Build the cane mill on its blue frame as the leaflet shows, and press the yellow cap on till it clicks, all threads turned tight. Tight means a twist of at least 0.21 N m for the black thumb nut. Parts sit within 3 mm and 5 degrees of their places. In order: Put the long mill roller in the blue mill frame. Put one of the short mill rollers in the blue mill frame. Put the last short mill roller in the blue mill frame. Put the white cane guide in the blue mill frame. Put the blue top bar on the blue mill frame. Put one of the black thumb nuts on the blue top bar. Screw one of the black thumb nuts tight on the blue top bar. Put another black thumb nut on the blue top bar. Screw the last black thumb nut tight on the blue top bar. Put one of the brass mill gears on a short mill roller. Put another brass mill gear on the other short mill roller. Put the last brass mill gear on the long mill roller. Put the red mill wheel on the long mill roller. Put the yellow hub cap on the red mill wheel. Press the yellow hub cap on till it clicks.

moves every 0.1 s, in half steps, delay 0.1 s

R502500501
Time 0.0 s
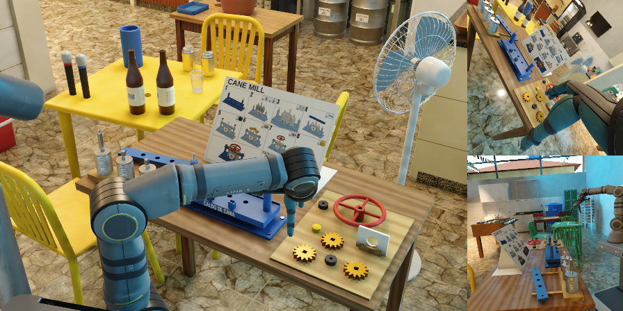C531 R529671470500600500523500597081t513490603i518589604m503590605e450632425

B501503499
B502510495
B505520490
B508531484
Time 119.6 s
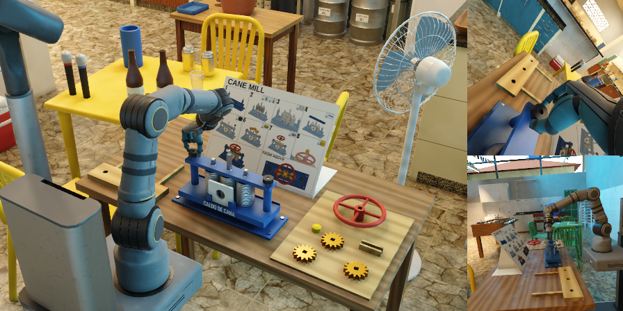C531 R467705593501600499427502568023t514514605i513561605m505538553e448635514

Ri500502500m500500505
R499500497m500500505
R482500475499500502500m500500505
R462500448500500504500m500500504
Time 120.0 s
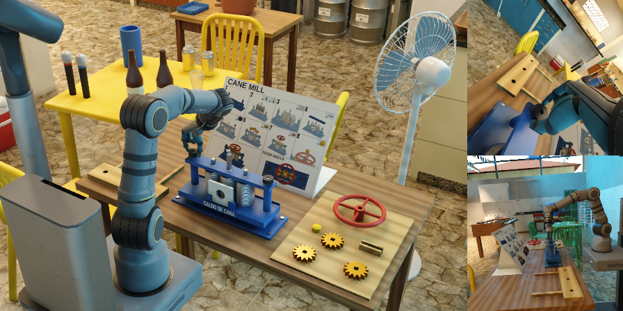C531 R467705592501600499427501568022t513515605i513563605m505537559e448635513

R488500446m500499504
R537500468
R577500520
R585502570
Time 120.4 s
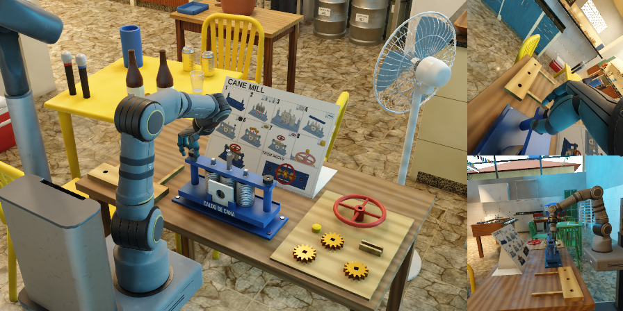C531 R468705586499600499426500568022t513515605i514564606m505536562e448634510

R545502596
R504504595i498489499
R442500546i499492499
R406498489i500498500
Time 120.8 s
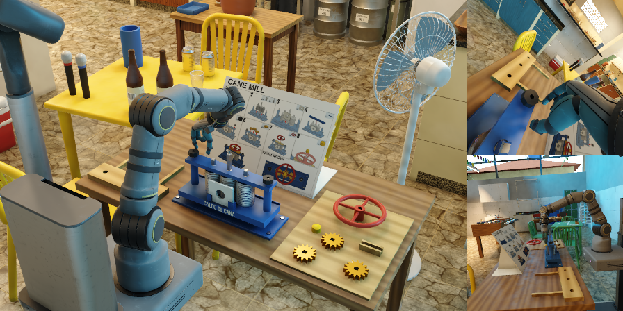C531 R471705599499600499426500568021t513515604i513563605m505536563e451638522

R419498435i499500500
R455498402
R505500410t513505501
R553498447t516511501
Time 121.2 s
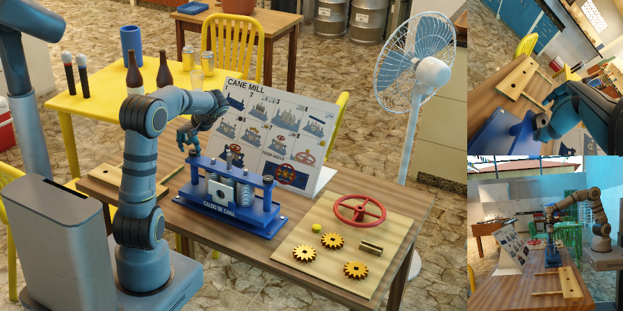C531 R462705588500600500426500568025t509512604i513563605m505536563e447633509

R588500513t505505500
R589502567t500501500
R548502593
R505504593t498499500
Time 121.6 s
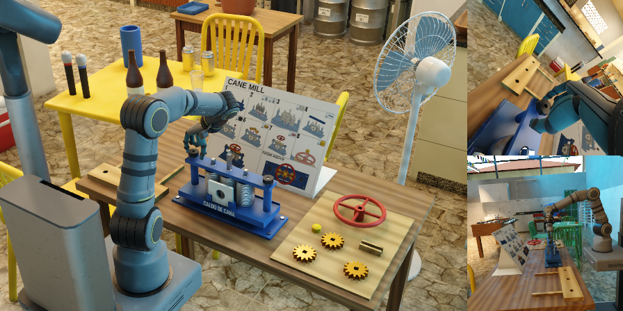C531 R473705593499600499426500567023t514516604i513568606m505536563e451636518

R443502544i499493500
R406498489i500498500
R417498434i501500500
R455498402i500501500
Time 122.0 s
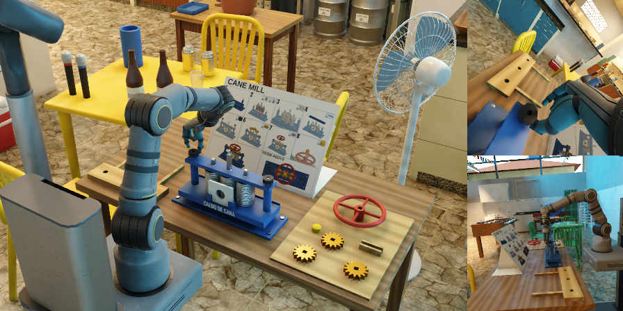C531 R465706597500600500427500568025t501512603i513562605m505536563e449635516

R505500410t512504501
R553498447t516511501
R588500513t505505500
R591502568t501501500
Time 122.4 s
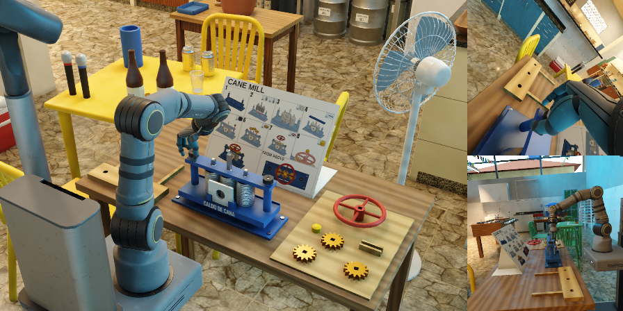C531 R468705586499600499426500568022t514516604i513564606m505536563e448634510

R548500593e522534595
R505502593i498489499
R443502544i500493499
R405500488t499500500i500498500
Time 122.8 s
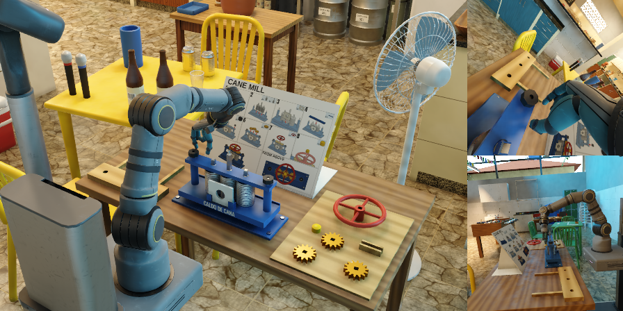C531 R471706599499600499426500568021t513516604i513563605m505536563e451638522

R417498434
R455498402i500501500
R505500410t513504501
R553498447t516511501
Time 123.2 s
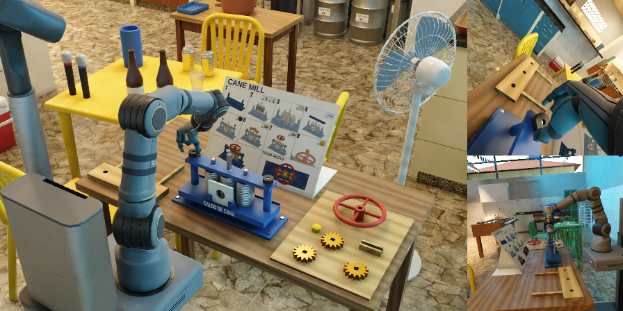C531 R462706588500600500426500568025t509512604i513563605m505536563e447633509

R588500513t505505500
R589500567t501501500
R546502592t498500500
R503504592i497489500
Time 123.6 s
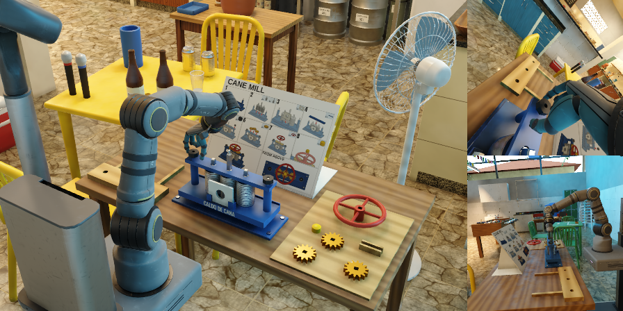C531 R473705593499600499426500567024t514516604i514569605m505536563e450636519

R443502544
R406500489i500498500
R419498435
R454498403i500501500
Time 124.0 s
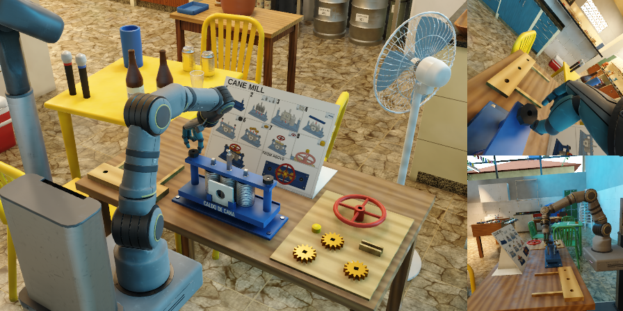C531 R465706597500600500427500568024t501513603i513562605m505536563e448635517

R493500431
R528498490t517511502
R548500530t506505500
R539502534t501501500
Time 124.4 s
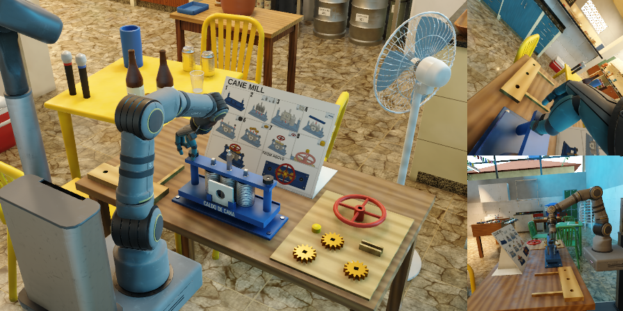C531 R465706591500600499426500568021t514516605i513563605m505536563e448634513

hold
hold
hold
hold
R476498469
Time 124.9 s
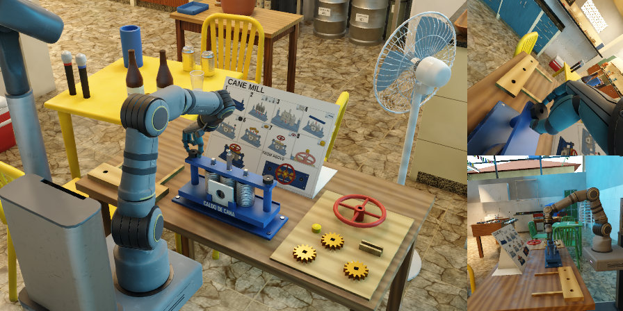C531 R468706593500600499426500568021t513516604i513563605m505536563e449635515

R459498445
R490498445
R544498473
R581500531
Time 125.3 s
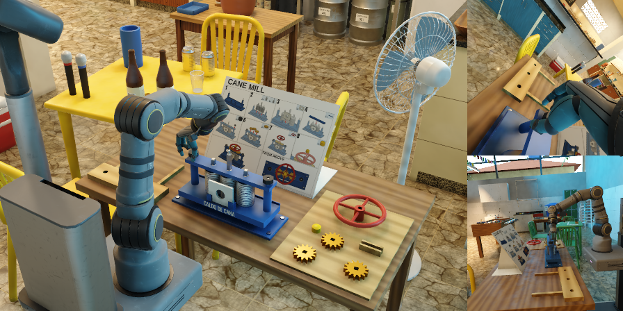C531 R465706586500600500427500568021t513516604i513563605m505536563e447633509

R580500576
R539502597e517536592
R493504587i498488499
R432502534i499494499
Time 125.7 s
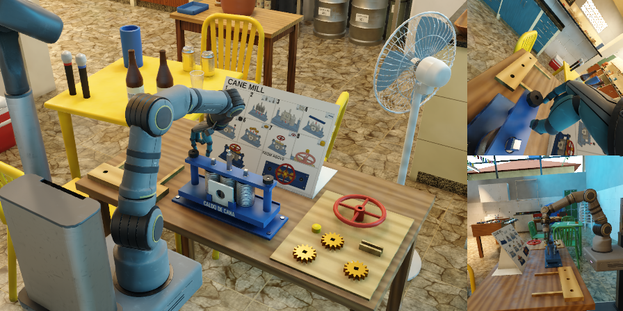C531 R474706597499600499426500568022t513516604i513564605m505536563e451638522

R405498479i500498500
R424498426
R463498399i500501500
R513498414t514506501
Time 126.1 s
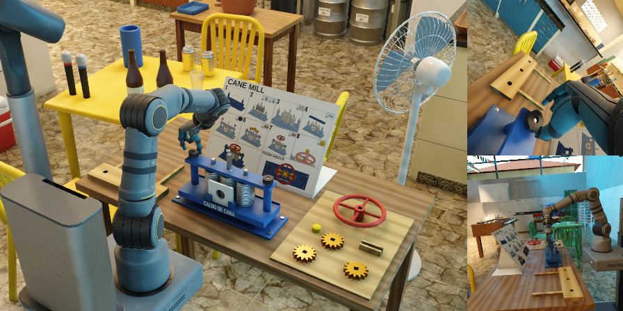C531 R463706592499600499426500568029t503507604i513563605m505536563e447634512

R563498458t513511501
R592502526t504503500
R585502574t500501500
R540502596t498499500
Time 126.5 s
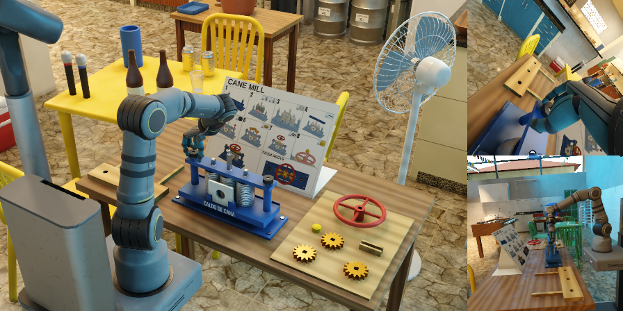C531 R471705590499600499426500567026t514516604i515574605m505536563e449635515

R493504587i497488500
R432500534
R406498477i500498500
R425498424
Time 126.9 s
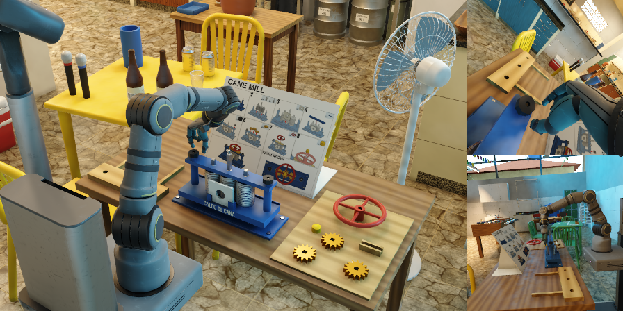C531 R467706599500600499427500568022t511515604i512562605m505536563e448637520

R463498399i500501500
R513498414t514505501
R563498458t514510500
R593502524t504503500
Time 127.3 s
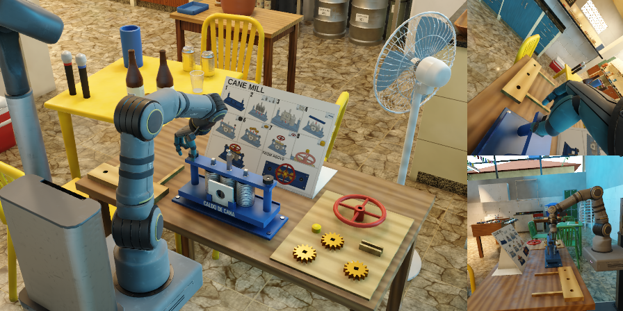C531 R465706586500600500427500568022t513515604i513563605m505536563e447633509

R583502573t500501500
R540502596i499498500e514536593
R493504587i498488499
R432500534
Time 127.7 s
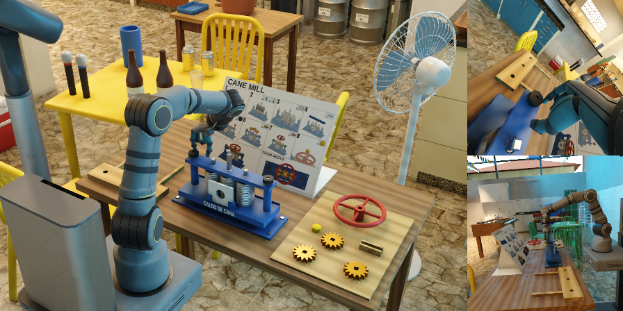C531 R473706597499600499426500568022t513516604i513564605m505536563e450638522

R406498477i500498500
R425498424i500500501
R463500399i500501500
R513500414
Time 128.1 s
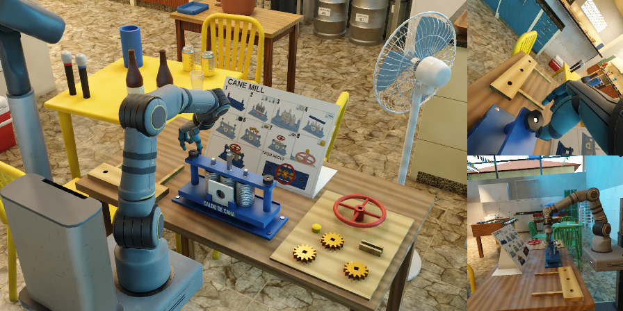C531 R463706592500600499426500568029t503508604i513563606m505536563e446634512

R563498458t514510501
R592500526t504503500
R584500576t501501500
R539502597t498499500
